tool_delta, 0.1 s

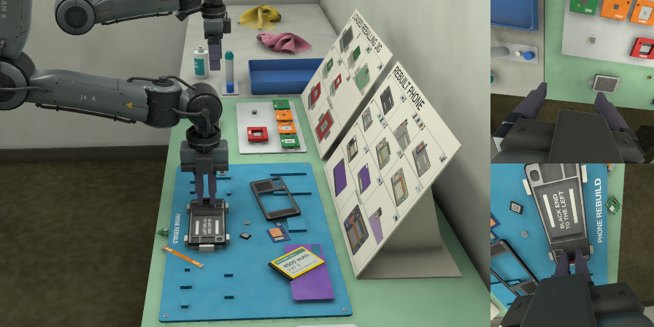R -87 672 1126, 0 100 0, -100 0 -4, 14. L -87 560 1683, 2 100 -2, -1 -2 -100, 94. Base. Camera 706, 0 47 88, 100 1 0

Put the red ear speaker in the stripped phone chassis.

R500500502500500500498 B500500500
